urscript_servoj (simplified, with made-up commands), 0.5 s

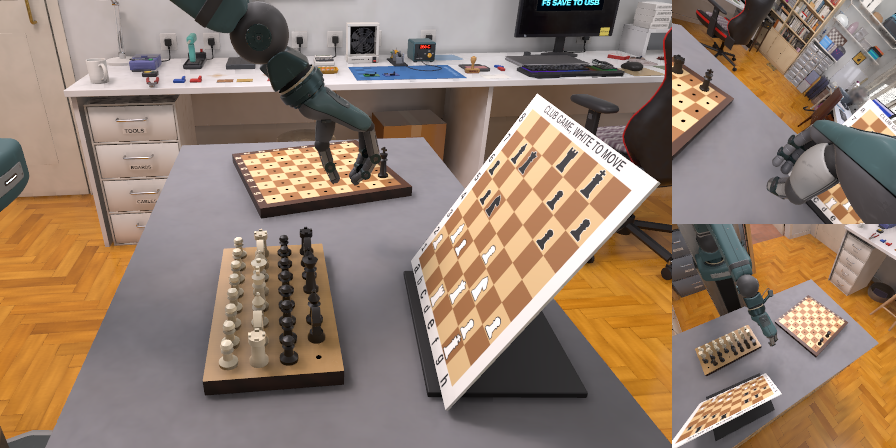R joints -7 32 97 14 0, 680 87 971, 1 0 -100, 99 11 1, 15, tips 15 32 124, 24 61 125, 6 62 125. Torso joints 615. Camera 675 -660 1274, -1 89 -46, 100 1 0
servoj([-0.1145, 0.5498, 1.6873, 0.2526, 0.0047])
rq_move(216)
set_thumb([0.015, 0.032, 0.124])
set_index([0.024, 0.061, 0.125])
set_middle([0.006, 0.062, 0.125])
set_torso([0.615])

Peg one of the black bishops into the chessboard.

servoj([0.0967, 0.4869, 1.7924, 0.2136, 0.0012])
rq_move(217)
